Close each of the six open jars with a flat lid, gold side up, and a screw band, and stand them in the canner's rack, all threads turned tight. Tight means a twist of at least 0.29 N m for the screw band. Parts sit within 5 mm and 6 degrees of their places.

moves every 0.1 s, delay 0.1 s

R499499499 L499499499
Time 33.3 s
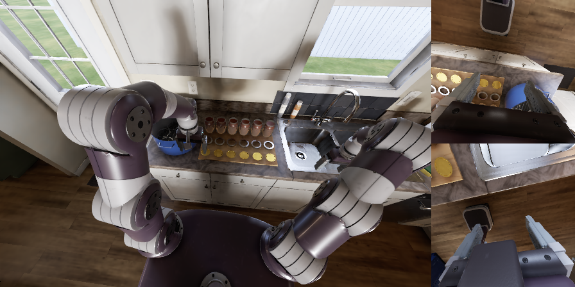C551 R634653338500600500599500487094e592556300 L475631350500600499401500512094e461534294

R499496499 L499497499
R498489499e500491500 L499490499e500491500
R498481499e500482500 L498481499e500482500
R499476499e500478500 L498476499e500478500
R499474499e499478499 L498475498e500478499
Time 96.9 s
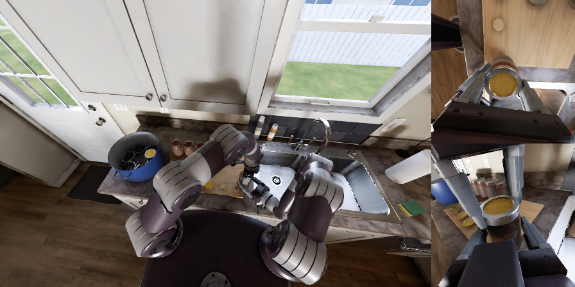C551 R542695343441526576579500561075e592618321 L542687343500600500526500597071e507575314

L499499499501552500500
L499499499501551500500
L498499499500547501500
L498499500500542501500
L499499500501533500500
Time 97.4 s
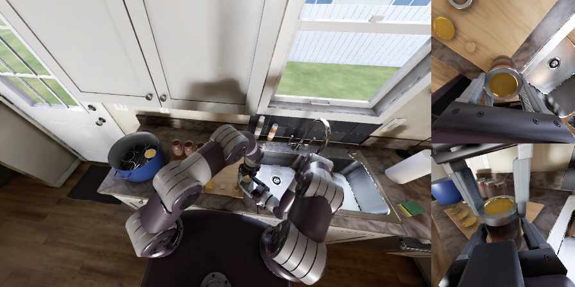C551 R542695343441525577579501561075e592618321 L542687343500600500596500526071e507575314

L499499500501525500500
L499499499501522501500
L499499499501521501500
L498499499500520500500
L498499499500516500500
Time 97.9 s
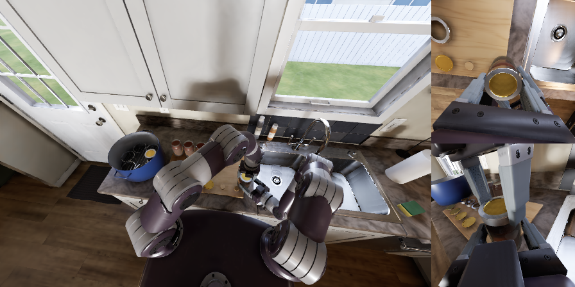C551 R542695343442525578580500559075e592618320 L542687343500600500597500477071e507575314

R498498499501497500500 L498499499500509500500
R498498499
hold
hold
R498498499500498500519
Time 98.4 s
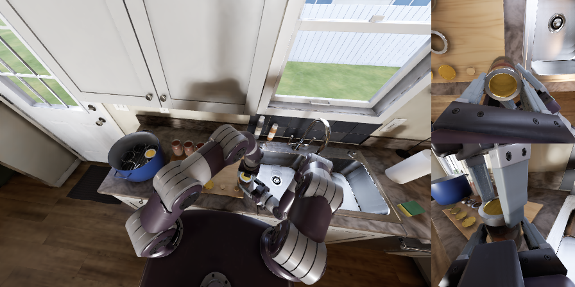C551 R542695343442525577580500560075e592618321 L542687343500600500594500465070e507575314

hold
hold
hold
L499495500500500500500
L494489505
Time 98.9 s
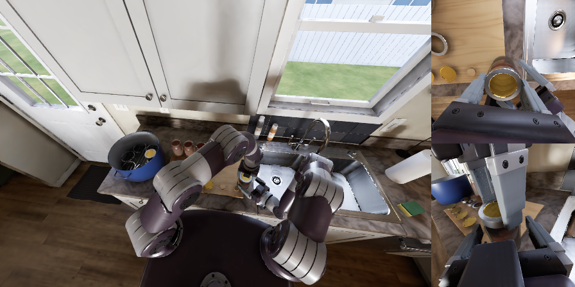C551 R542694344441526577579500561094e592618321 L541687343500600500593500463070e507576314

L488483511
L481479515501495500500
L474476514501489500500
L460477510500479500500
L449480507500469500500
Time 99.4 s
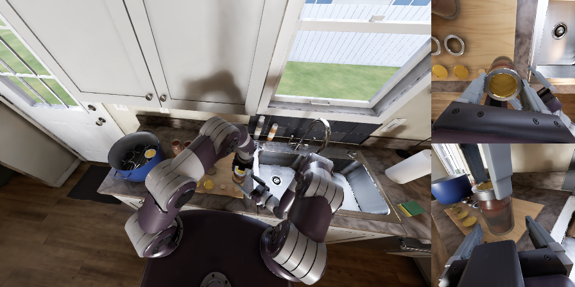C551 R542695343441525576579500561094e592618320 L532679350500600501597500474070e501570316

L442482505500464500500
L440481505500462500500
L440481505499461500500
L440481505499460500500
L441482505500461501500
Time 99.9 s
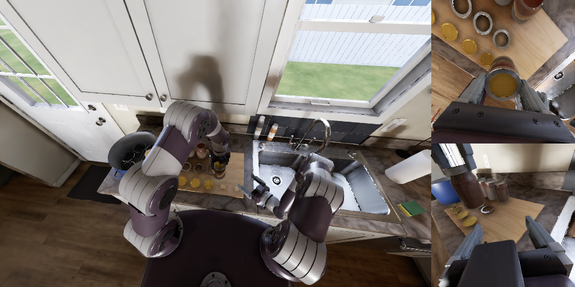C551 R542694343441525576579500561094e593618320 L504671353500600500594500535070e483557317

R498499500 L440482505500461501500
R493500506 L441482504500462500500
R486500514 L440482504500461500500
R480501522 L440482505500461500500
R476501528 L440482506500461500500
